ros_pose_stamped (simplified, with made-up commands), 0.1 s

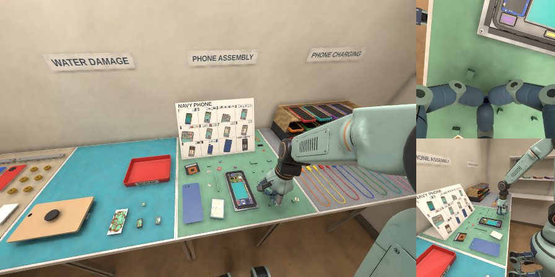R 305 -103 34, -1 0 -100, 97 -26 -1, 8, tips 0 -11 132, 11 6 133, -11 6 132. Base. Camera 64 196 576, 76 -12 -64, -16 -99 0
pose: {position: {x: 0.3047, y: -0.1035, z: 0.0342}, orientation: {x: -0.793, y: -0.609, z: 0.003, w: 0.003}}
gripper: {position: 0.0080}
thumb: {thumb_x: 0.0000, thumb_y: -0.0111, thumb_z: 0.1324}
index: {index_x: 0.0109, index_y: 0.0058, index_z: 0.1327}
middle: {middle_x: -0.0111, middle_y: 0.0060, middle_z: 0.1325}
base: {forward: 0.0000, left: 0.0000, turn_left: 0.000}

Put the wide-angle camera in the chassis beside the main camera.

pose: {position: {x: 0.3411, y: -0.0730, z: 0.0338}, orientation: {x: -0.814, y: -0.581, z: 0.003, w: 0.003}}
gripper: {position: 0.0000}
thumb: {thumb_x: 0.0000, thumb_y: -0.0088, thumb_z: 0.1305}
index: {index_x: 0.0069, index_y: 0.0047, index_z: 0.1306}
middle: {middle_x: -0.0070, middle_y: 0.0039, middle_z: 0.1295}
base: {forward: -0.0002, left: -0.0002, turn_left: 0.000}
